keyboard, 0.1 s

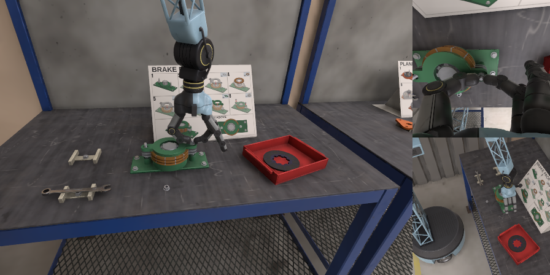R -31 371 630, -1 100 0, 99 1 10, 7, tips 0 -16 157, 30 100 175, 0 14 160, -30 100 174. Base. Camera 447, 2 49 87, 100 -4 0

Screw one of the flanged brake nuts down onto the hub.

> e12 x7
